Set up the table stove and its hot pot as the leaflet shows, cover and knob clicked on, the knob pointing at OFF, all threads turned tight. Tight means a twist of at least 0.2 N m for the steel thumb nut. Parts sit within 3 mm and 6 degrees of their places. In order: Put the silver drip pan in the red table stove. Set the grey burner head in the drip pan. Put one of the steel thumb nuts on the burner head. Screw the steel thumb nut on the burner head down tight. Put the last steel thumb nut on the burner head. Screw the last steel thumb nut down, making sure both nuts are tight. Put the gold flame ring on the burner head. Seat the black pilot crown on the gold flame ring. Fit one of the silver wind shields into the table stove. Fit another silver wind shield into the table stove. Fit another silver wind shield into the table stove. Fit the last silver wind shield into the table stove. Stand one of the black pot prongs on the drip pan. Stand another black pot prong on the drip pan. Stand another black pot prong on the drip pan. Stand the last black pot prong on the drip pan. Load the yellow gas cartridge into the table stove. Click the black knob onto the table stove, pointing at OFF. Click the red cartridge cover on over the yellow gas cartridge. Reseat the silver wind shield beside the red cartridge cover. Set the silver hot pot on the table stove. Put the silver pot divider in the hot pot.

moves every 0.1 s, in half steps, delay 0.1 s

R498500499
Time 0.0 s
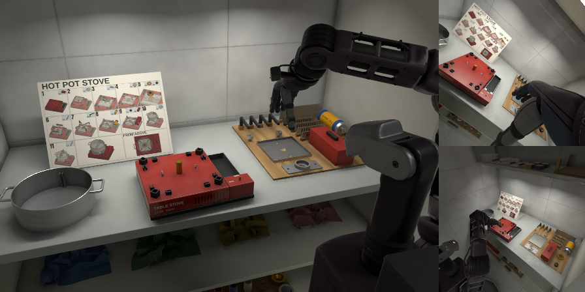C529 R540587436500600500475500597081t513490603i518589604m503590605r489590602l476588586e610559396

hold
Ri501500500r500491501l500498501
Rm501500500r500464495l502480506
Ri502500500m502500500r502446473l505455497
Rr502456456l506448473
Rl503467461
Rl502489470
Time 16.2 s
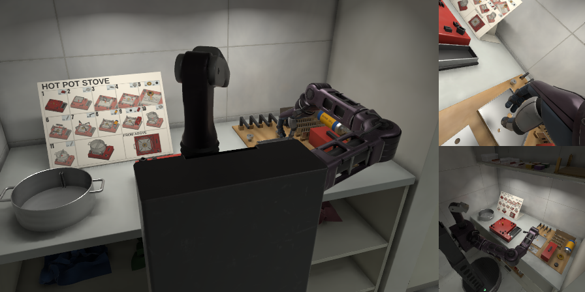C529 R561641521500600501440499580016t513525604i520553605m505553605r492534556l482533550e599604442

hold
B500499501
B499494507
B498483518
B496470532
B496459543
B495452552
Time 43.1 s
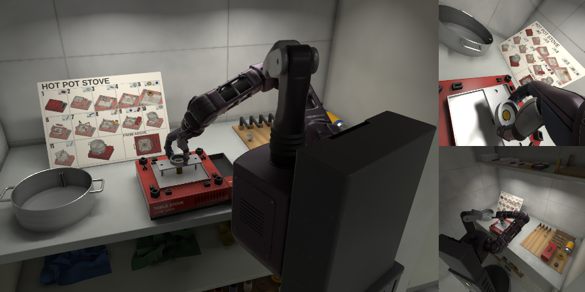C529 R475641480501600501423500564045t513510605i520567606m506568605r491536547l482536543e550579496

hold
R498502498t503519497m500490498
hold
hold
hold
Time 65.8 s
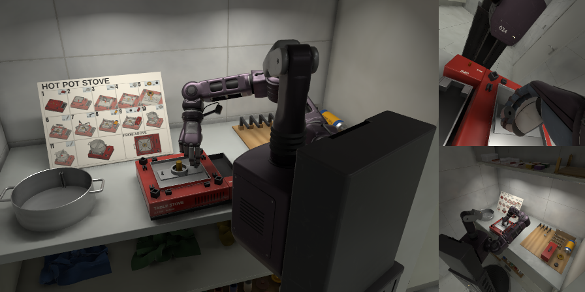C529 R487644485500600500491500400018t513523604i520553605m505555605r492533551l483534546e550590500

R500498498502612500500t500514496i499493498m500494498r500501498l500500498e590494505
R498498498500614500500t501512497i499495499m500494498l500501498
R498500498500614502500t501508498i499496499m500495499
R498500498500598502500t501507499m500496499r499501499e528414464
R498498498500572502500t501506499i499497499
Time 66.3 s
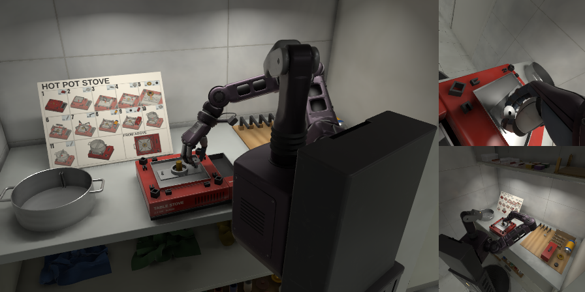C529 R487644484500600500409500458019t512523604i521554605m506556605r492534548l482535543e570578497

R498500498500554500500r499501500
R500500500500548500500l500500501e471426451
R500498500500546498500t502506499i499498500m499497499e477448462
R500500498500548498500r500500501e487474480
R500500498500552500500t502507498i499497499m499496498e498500500
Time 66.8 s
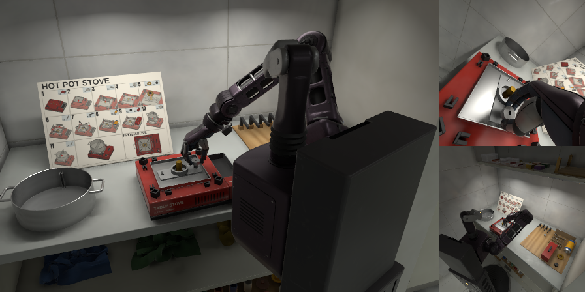C529 R487644484500600500400500500020t512522604i520554605m506556605r491535548l482535544e565563488

R500500498500556500500t501506499e505524519
R498500500500558502500t501504499m500496499e502538529
R498500500500572500500t501507498i499494499m500494498e485544530
R500498500500594500500t501512496i499492498m500492497e455528516
R500498498500608500500t501514496m500492497r500501499
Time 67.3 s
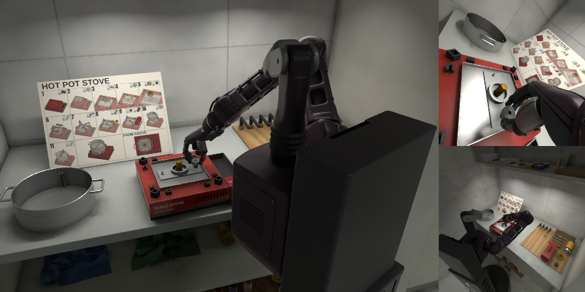C529 R487644484500600499418501558020t513523604i520555605m505556605r491535549l482535544e561569492

R500500498502610500500t501513496l500500499e402468463
R500500498502612498500t501512497r500501498e391448433
R500498498500612498500e393444416
R500498498500614500500t500511497i498494498e406468427
R502498498502612500500m500494498e415484433
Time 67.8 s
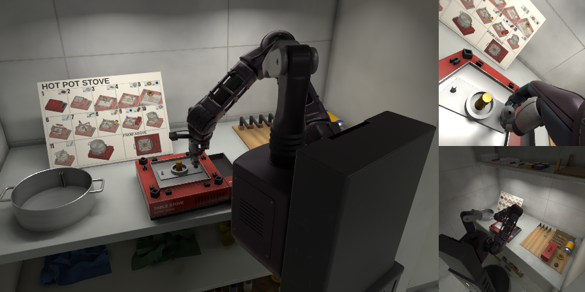C529 R487644484500600499503501600019t513523604i520554605m505555605r491536547l481535543e536560478

R502498498502584498500t500510498e439492447
R501498496500540498500i499495499
Rt500511497
hold
Rt500508498i500496499m499496498
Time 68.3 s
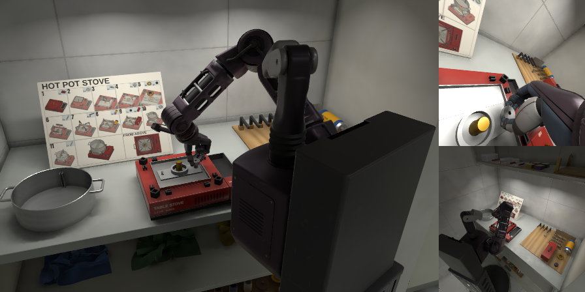C529 R487644485500600500551500586019t513523604i520554605m506555605r491536547l481535543e528559471

Rt500504499i500498499m500498499
Rt500499500i499500500m501500500
Rt500497500i499502500m500502500
Rt500496500i499504500m500504500
Rt500494500i500508500m499507500r500499502l500500501
Ri500508500m500505500r500499503l500499503
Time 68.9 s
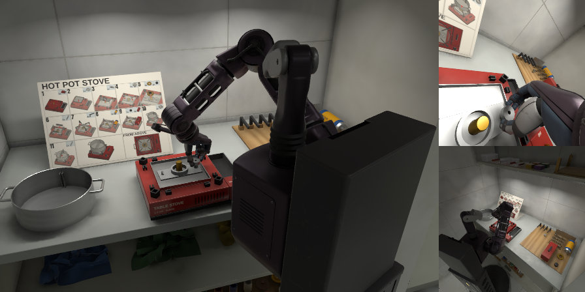C529 R487644484501600500550500587026t513519604i519558605m506559605r491536547l481535543e528559471

Rt500497500i500504500r500497504l501498504
Rr500499505l501499504
hold
Rr500500503l500500502
R500498500500472502500
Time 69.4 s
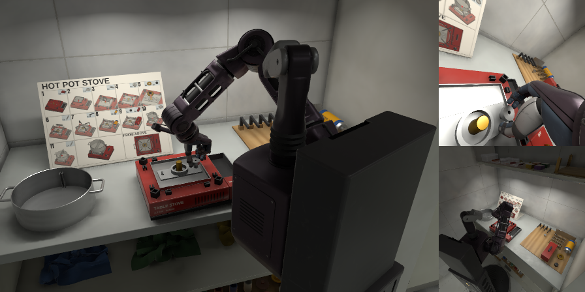C529 R487644484501600500550500587035t513516604i520563605m506563605r492534553l482533548e528559471

R500500500500430502500r500500502l500500501
R502500498500398500500l500500501e567492538
R503498496500388500500
R501500496500386500500e598528575
R499500496500388502500l501500501e615570598
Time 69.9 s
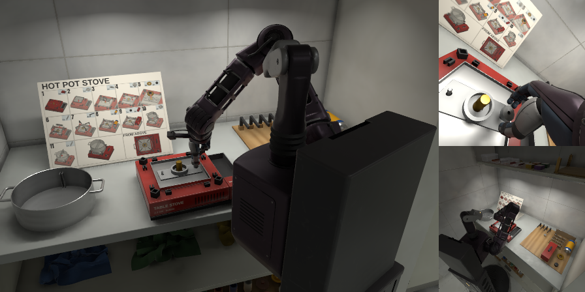C529 R487644484501600500469500595035t513516604i520563605m506563605r492534555l482533549e545559482

R498500498500390502500e618582588
R500500500500390502500e614580565
R500500498500394500500
R500500500498404500500
R498500500498412500500e543530512
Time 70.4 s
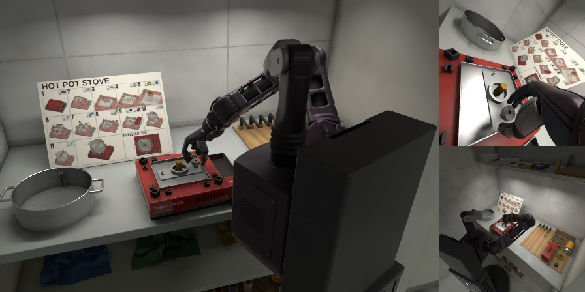C529 R487644484501600500405501530035t513516604i520563605m506563605r492534555l482533550e569575496

R498498500498418502500
R498498500500420502500
R498500500500416502500
R498500500500408500500
R498500500500400500500
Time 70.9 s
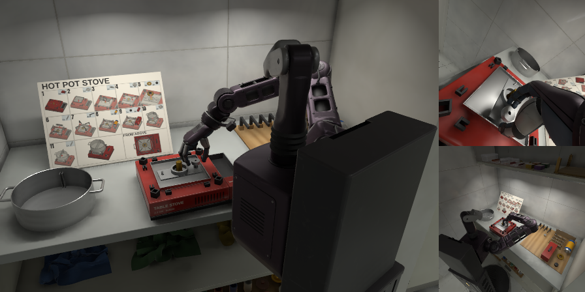C529 R487644484501600500407501464035t513516604i520563605m506563605r492534555l482533550e573585500

R498500498500394500500
R499500496500394500500e428536508
R499500496500402500500e427516499
R499500496500416500500e430492492
R501500496500428500500e432452480
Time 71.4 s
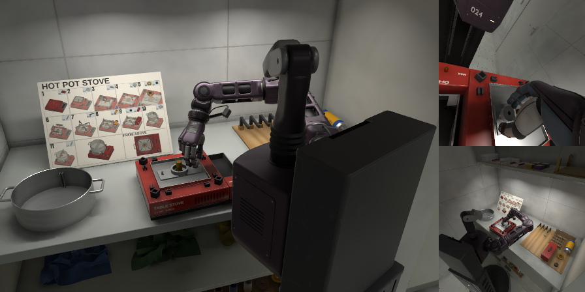C529 R487644484500600500476499403035t513516604i520563605m506563605r492534555l482533550e555596503

R500498498500454500500e453446479
R500498500502482500500
hold
hold
Rt500505500i500495500m500496500
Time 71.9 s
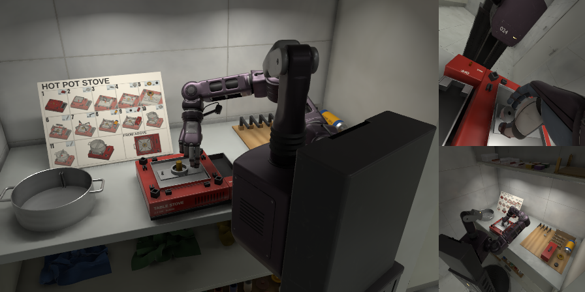C529 R487644485500600500496500400035t513516604i520563605m506563605r492534555l482533550e549590500

Rm500495500
Rt500505500i500495500
Rt500504500i500495500m500495500
Rt500501500i500498500m500499500
Rt501510498i500494499m499495499r500500499l500500499
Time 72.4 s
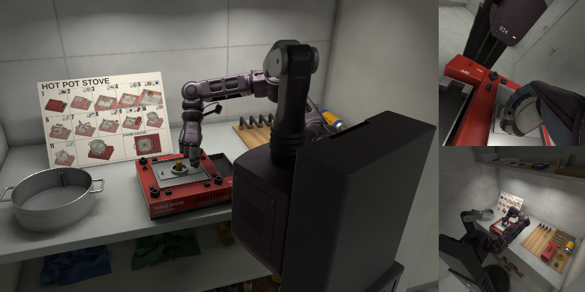C529 R487644485500600500496500400023t513521604i520557606m506557605r492534555l482533550e549590500

Rt502525491i499488496m499488495r500500497l500500498
Rt503528489i498486495m499487494
Rt503526490i498486495m500488495l501500498
Rt503523492i498487496m500489496r500500498l501500498
Rt502521493i499489497m500490497r500500498
Rt502518494i499491497m500492497r500500498l500500498
R500500498500504500500t502514496i499493498m500494498r500500498l500500498
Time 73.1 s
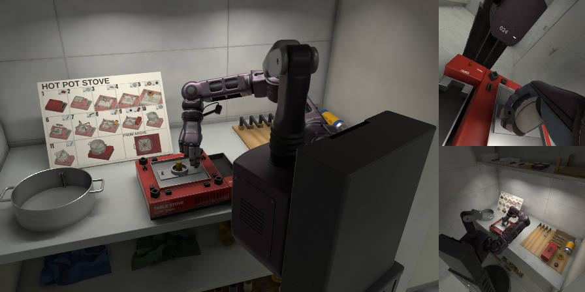C529 R487644485500600500496500400019t512523604i520555605m505555605r492534551l483533547e549590500

R500500498500540500500t501510497i499494498m500496498r500500498
R500500498500582498500t501508498i499495499m500497499r500500498l500500498
R501500496500608500500t501507498i499496499r500501498l500501498e588492507
R500500498502612500500t503510498i498494499m500495499
R500498498502614500500t503513497i498493498m500494498
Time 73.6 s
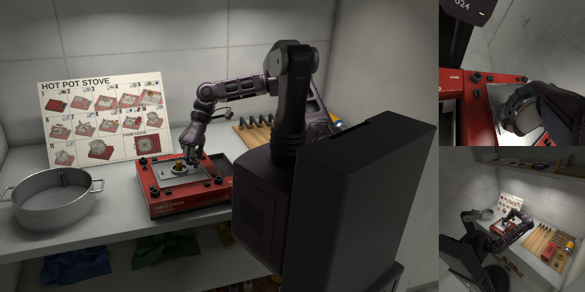C529 R487644485501600500434501425020t511523604i520555605m505556605r492534548l482534543e564587501

R498498498500610500500t504515495i498491497m500492497r500501499l500501499
R499500496500588502500t503514496
R499500496500564502500t503513497i499492498m499494498
R498498498500550500500t503514496m499494498r499501499
R500498498502546500500t504515496e471426453
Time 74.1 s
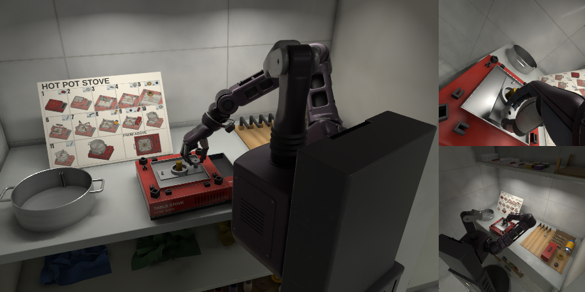C529 R487644484500600499401500483019t512523604i520555605m505555605r492535547l482535543e569572494

R500500498502546500500t504514496e479452467
R501500496500550500500t503513496m500495498e490480484
R501500496500554498500t503511497i499493498e501510508
R500500498500556500500e505530523
R498498498500562500500t504510498e498540530
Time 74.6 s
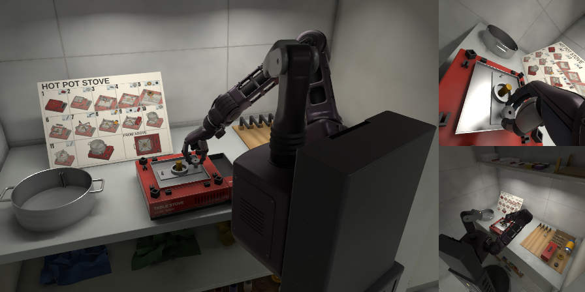C529 R487644484500600500405501532019t512524604i520555605m505556605r491536547l482535542e565565490

R498498498502580500500e474542526
R498500498502600500500
R498500498500612500500e410484479
R498500498500614498500e394456448
R500498498500614498500e390444423
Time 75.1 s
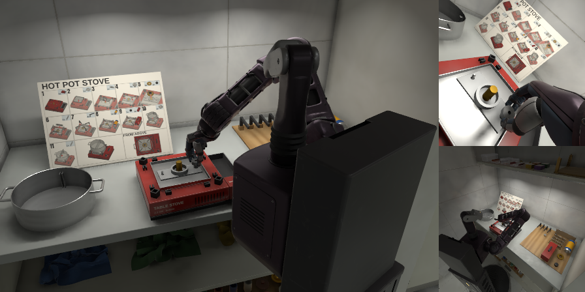C529 R487644485500600499462501592020t513523604i520555605m505555605r491536547l482535542e549565488

R500498498502614498500t503511497m500496499e396458422
R500498498502614498500e407478432
R500498498500606498500t502510497i498494498m500497499e422490438
R498498498500572498500
hold
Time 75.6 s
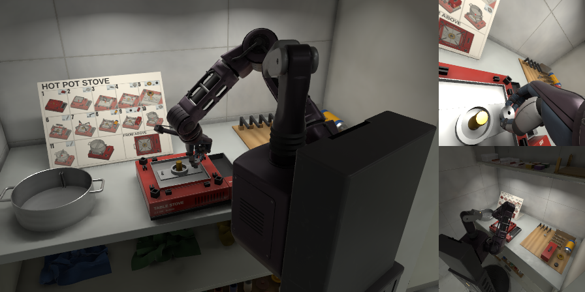C529 R487644485500600500545500589020t513522604i520555605m505555605r491536547l482535542e531559473

Rt503512497i499493498m500495498
Rt504516496i499491498m500493498
Rt503513496i499493498m500495498
R500498498t501504499i500498499m500499499
Rt500498500i500501500m500502500
Rt500496500i500503500m500504500
Rt500495500i499505500m500505500
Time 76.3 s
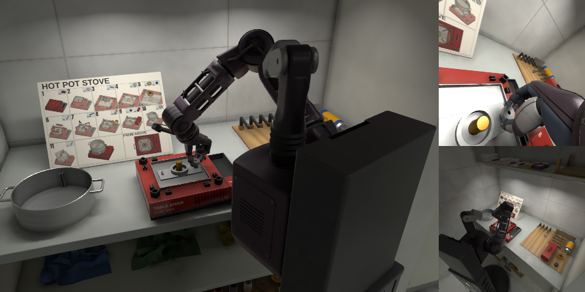C529 R487644484500600500550500587022t512521604i520556605m505556605r491536547l482535542e528559472

Rt500495500i500506500m500506500r500499503l500499503
Ri500504500
Rr500498506l500498505
Rl500499502
Rr500500503
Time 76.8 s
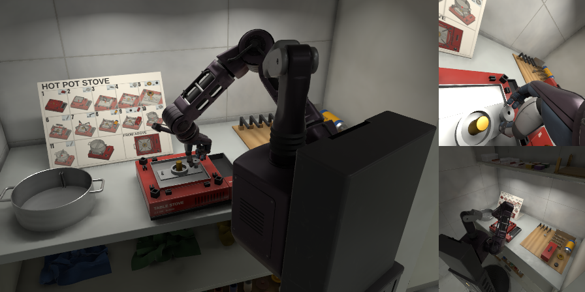C529 R487644484500600500550500587034t512516604i519562605m505563605r491534551l481533547e528559472

R500500498500494500500r500500502l501500501
R500500498500456500500e522486501
R500500498500414500500r500500502
R501498496500392500500l500500501e574498545
R501498496500390500500l500500501
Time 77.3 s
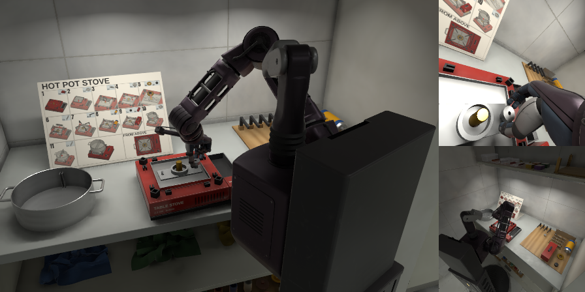C529 R487644484501600500512500599034t512516604i519562605m505563605r491534555l482533548e537557476

R500500498500388502500l500500501e607548586
R500500498500386502500l501500501e621580599
R500500500498388502500e621586583
R500500500500390500500e605576556
R498500498500398500500l500500501
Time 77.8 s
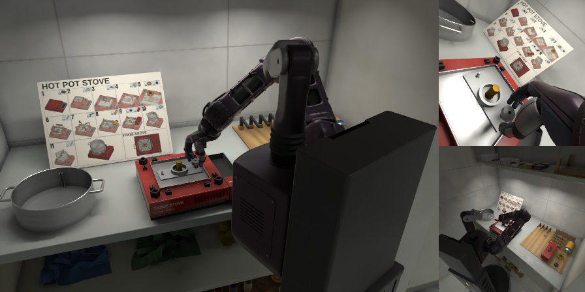C529 R487644484501600499422501563034t512516604i519562605m505563605r491534555l482533549e564573495

R500500500500408500500
R498500500498414502500
R498498500498418502500e524542516
R498498500500418502500
R498500500500414502500
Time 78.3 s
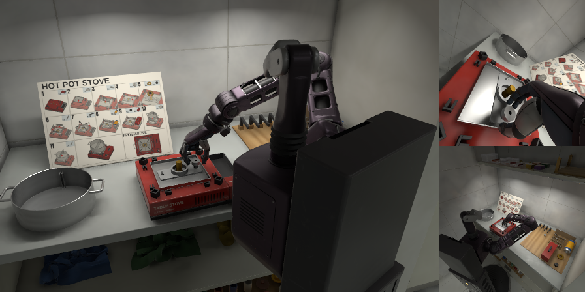C529 R487644484501600500400501496034t512516604i519562605m505563605r491534555l482533550e572580498

R498500500500406500500
R498500498500396500500e455560520
R498500498500390500500
R498500498500396500500e424530505
R499500496500408500500e426510497
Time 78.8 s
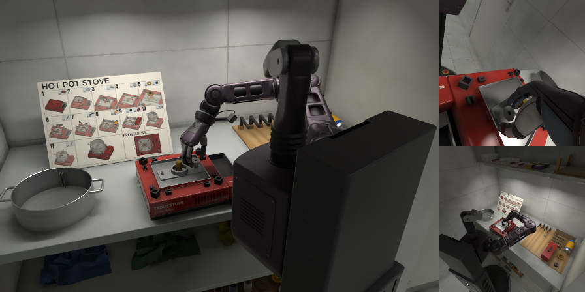C529 R487644485500600500438500422034t512516604i519562605m505563605r491534555l482533550e565596503

R499500496500420500500e429478488
R501500496500436500500e439444477
R500498498502466500500
hold
hold
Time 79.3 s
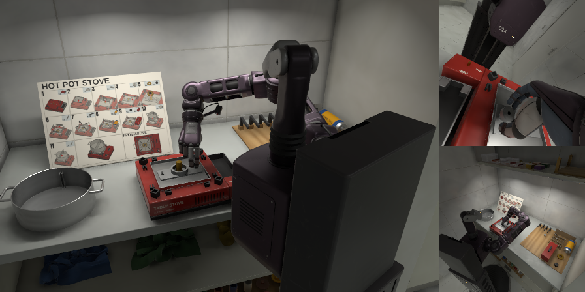C529 R487644484500600500496500400034t512516604i519562605m505563605r491534555l482533550e549590500

hold
Rt500505500i500495500m500496500
hold
Rm500496500
Rt500504500i500496500m500496500
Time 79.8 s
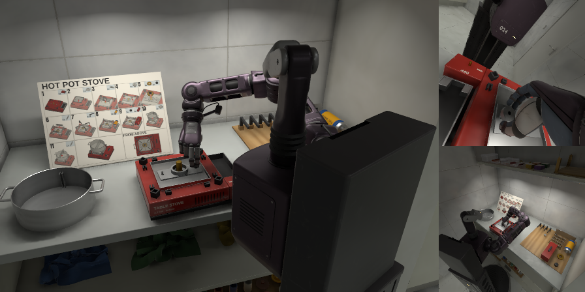C529 R487644484500600500496500400027t512520604i519558605m505559605r491534555l482533550e549590500

Rt500501500i500499500m501500500
Rt501513497i500494499m500495499r500500499l500500499
Rt503526491i499488496m500490496r500500497l501500498
Rt502522493i499490497m499491497
Rt502519493l501501498
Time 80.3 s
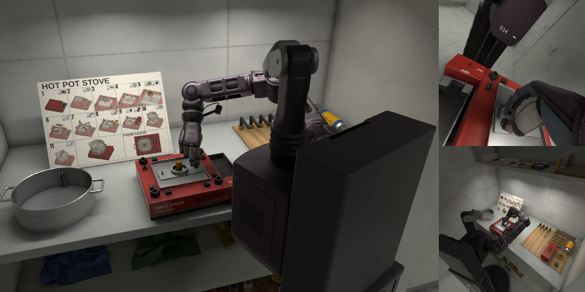C529 R487644485500600500496500400019t513523604i520555605m505556604r491534554l482533549e549590500

Rt501520493m500492497r500500498l501500498
Rt501521492i499491497r500500498
Ri499490497r500500498l500500498
R499498496500516500500r500500498l500500498
R499498496500556500500t501520493i498491497r500500498e546486505
R501500496500594500500t501518493i498492497m499493497r500501498l500500498
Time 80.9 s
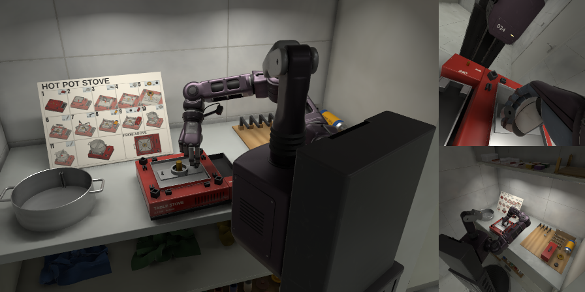C529 R487644485500600500480500402019t513524604i520554605m506555604r492534550l482533545e553589501

R501500496500612500500t501516495i498493498m499495498r500501498e589484503
R498498498500614500500t502515495i499494498l500501499e581484498
R498498498500612500500t503518494i499493497m500493497r500501498l500501499
R496498497500602502500t503519494i499492497m500492497e531422466
R496498497500578502500t503523492i498487496m500488496r500501499l500501499
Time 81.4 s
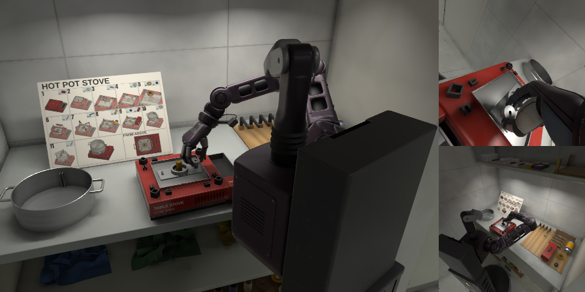C529 R487644484501600500408501462019t512524604i520554604m505556604r492535547l482534543e570579498

R496498497500558502500t504526490i498486496m499487496
R498498500500548500500
R500498500500546498500t503521493i499490498m499491497e476442460
R500500498498548498500t502515496i499493498m500494498e489474480
R500500498498552500500t502511497i499495498m500495498e502502502
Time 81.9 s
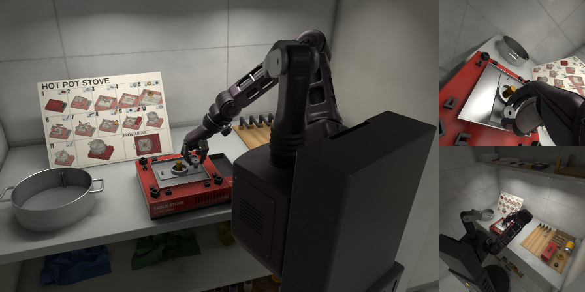C529 R487644484501600500400501503018t512524604i520554605m505555605r492536547l482535543e565563488

R500500498500556500500t502508498i499496499m500496499e505522519
R498500500502558500500t502506499i499496499m500496499e504536527
R498500500502568500500t502508498i499494499m500495498e488542529
R498500500500588500500t502512497i499493498m500493498e464542527
R498500500500606500500
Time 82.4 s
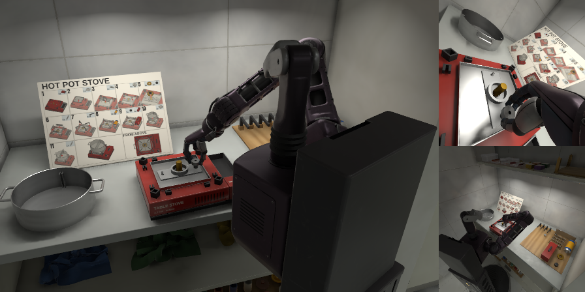C529 R487644484500600500421500562020t513523604i520555605m505556605r492536547l482535543e562570493

R500500498500612500500m500494498e403474470
R501500496502614498500t501511497m500495498e389436429
R500500498502612498500t501510497i499495498m500496498e390432407
R500498498502612500500e403458417
R502498498500612500500t501511497e417482435
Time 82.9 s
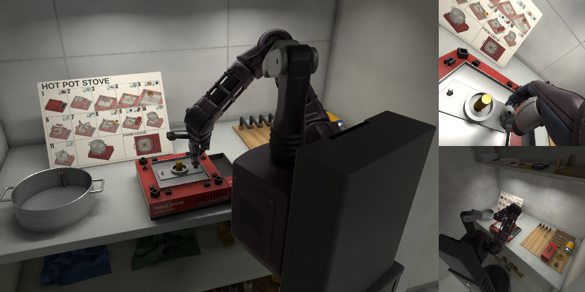C529 R487644484500600500510500600020t513523604i520555605m506556605r492536547l482535543e536560478

R500498498500592500500t501515496i498492498m499493498e436496452
R500498498500550500500t502521493i498489497m499491496
R502498498500514500500t502522492m499490496
Rt502518494i498490497m500491496
Rt502517494m500492497
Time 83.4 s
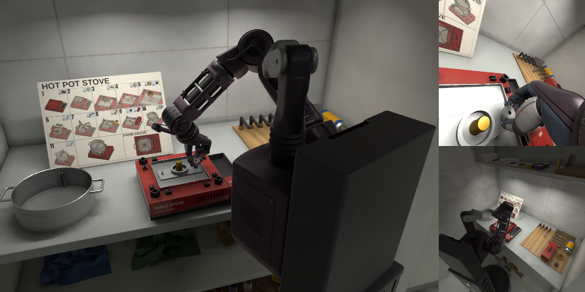C529 R487644484500600500550500586018t513524604i520554605m505555604r492536547l482535543e528559472

Rt501510498i499495499m500496499
Rt500501500i500499500m500499500
Rt500498500i501502500m500502500
Rt500497500i500504500m500504500
Rt500495500i500507500m500507500r500500501l500500501
Rt499494500i500507500m500505500r500499503l500499503
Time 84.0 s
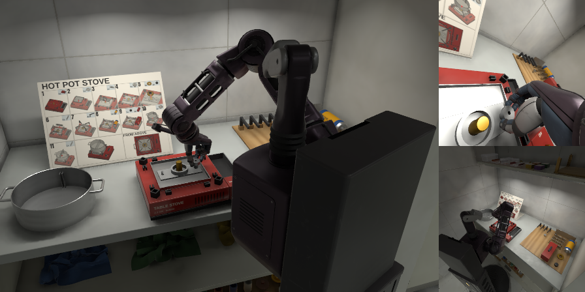C529 R487644484500600500550500587025t513520605i520557605m505558605r492536547l482535543e528559472

Rt499496500i500504500l501498505
Rm500501500r500499505l500499503
hold
Rr500500503l500500501
R498500498500480500500
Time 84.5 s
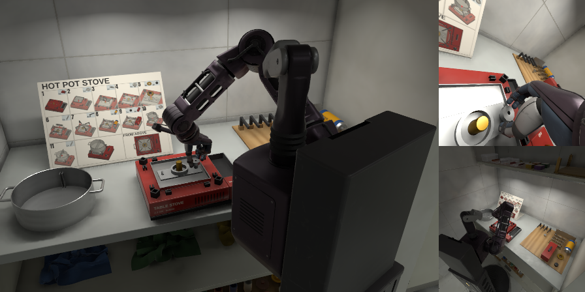C529 R487644484500600500550500587034t512516605i520562605m505562605r492534553l481533547e528559472

R498500498500438500500r500500502l501500501
R500498498500404500500l500500501e560490531
R502498498500390500500l500500501e582500550
R501500496500386500500r500499501l500500501e597524571
R499500496500386502500l500500501e611556587
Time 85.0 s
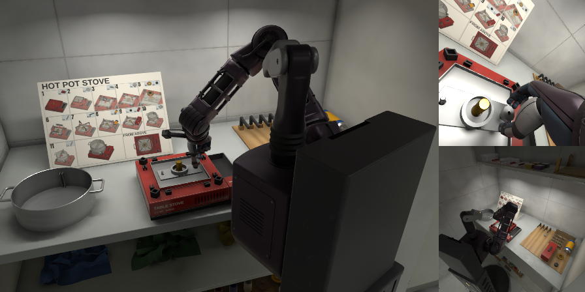C529 R487644485501600500484500599034t512515605i520562605m505562605r492534555l482533548e544560481

R498500498500388502500e620578588
R500500500500390502500e613578567
R500500500500392500500l501500501e599568545
R500500498500402500500
R500500498498410500500
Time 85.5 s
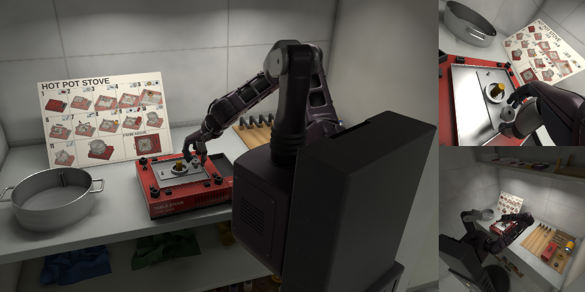C529 R487644484501600500409501541034t512515605i520562605m505562605r492533555l482533549e569576496

R498498500498418502500e532542517
R496498501498418502500e523566526
R498500502500418502500
R500500500500410500500
R500500498500402500500
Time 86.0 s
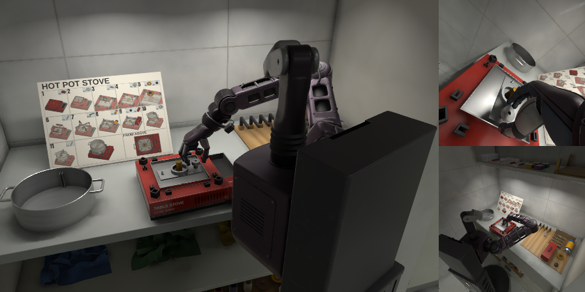C529 R487644485500600500405500468034t512515605i520562605m505562605r492533555l482533550e572590501

R499500496500394500500
R498500498500390500500e430534508
R499500496500400500500e421514501
R499500496500414500500e430488492
R499500496500424500500e428456481
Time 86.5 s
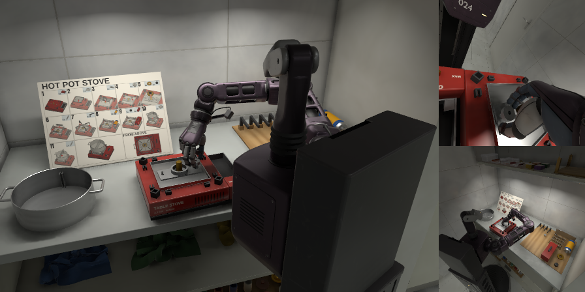C529 R487644484500600500466500406034t512515605i520562605m505562605r492533555l482533550e556597503

R498498498500448500500e447444478
R498498498502476500500
hold
hold
Rt500503500i500498500m500499500
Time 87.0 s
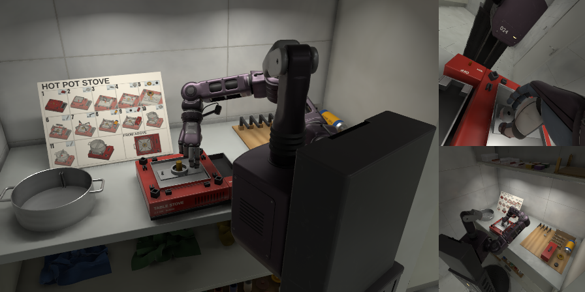C529 R487644484500600500497500400034t512515605i520562605m505562605r492533555l482533550e549590500

Rt500505500i500495500m500496500
R500500498t500505500
Rt500505500i500495500m500496500
Rt500504500i500496500m500496500
Rt501506499m500498500
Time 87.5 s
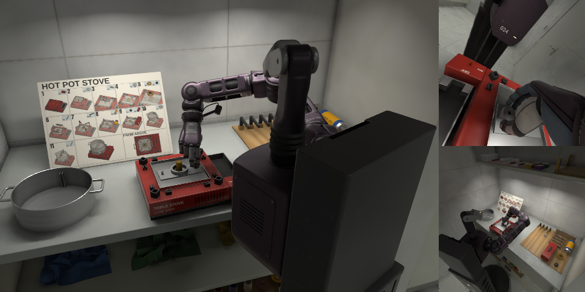C529 R487644485500600500496500400025t512521605i520557605m505559605r492533555l482533550e549590500

Rt502520493i498490497m500492497r500501498l500500499
Rt504533485i497483494m500485494r500500497l500500498
Rt504533484i497483493m499485493
R499498496t504531486i498483494m499485494r500500498l500500498
Rt503527489i498485495m500487495r500500498l501500498
Rt503524491i498487496m501489496r500500498
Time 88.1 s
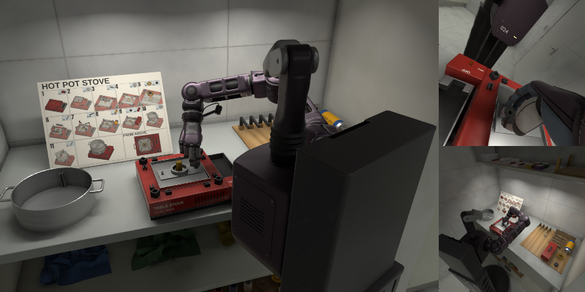C529 R487644485500600500496500400018t513525604i521554605m504555604r492534552l482533547e549590500

R499498496500502500500t502518494i498491497m501493497r500500498l500500498
R501498496500532500500t501513496i498493498m500495498r500500498l500500498
R501498496500576500500t500509498i499495499m500497499r500500498
R500500498500604500500t500506498i499497499m500498499r500501498l500500498
R500500498500612500500t501506499m500499500l500501499
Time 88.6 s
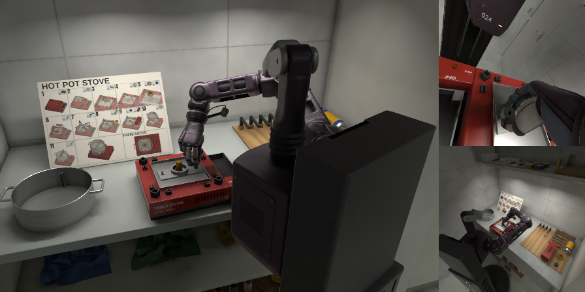C529 R487644485500600500453500412020t512523604i520555605m505556605r492534549l482533544e560588501

R498498498500612500500t502507498i499496499m500497499e572468490
R498498498500610500500t502512497i499493498m500495498r499501500
R498498498500592502500t503519494i498490497m500491497e522416463
R498498498500570502500t503520494i498489497r500501499l500501499
R498498498500554500500t503520493m500491497r500501499
